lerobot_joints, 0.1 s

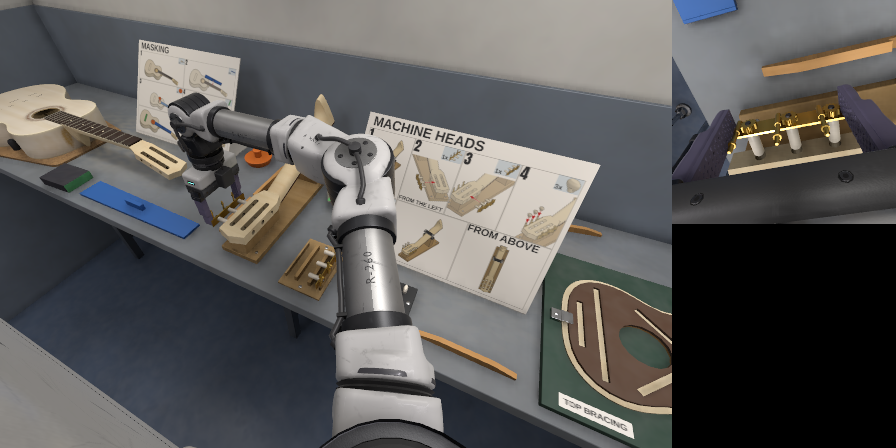R joints -21 101 -99 67 -76 87 -3, 613 515 927, -1 0 -100, 100 0 -1, 88. Torso joints 622. Camera 243 36 1416, 63 31 -71, 45 -90 0
{"j1.pos": -20.8, "j2.pos": 101.0, "j3.pos": -98.8, "j4.pos": 67.1, "j5.pos": -76.1, "j6.pos": 86.5, "j7.pos": -3.4, "grip.pos": 80, "t1.pos": 622.1}

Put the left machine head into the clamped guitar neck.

{"j1.pos": -19.3, "j2.pos": 101.3, "j3.pos": -98.6, "j4.pos": 69.2, "j5.pos": -76.0, "j6.pos": 86.4, "j7.pos": -2.9, "grip.pos": 71, "t1.pos": 622.1}
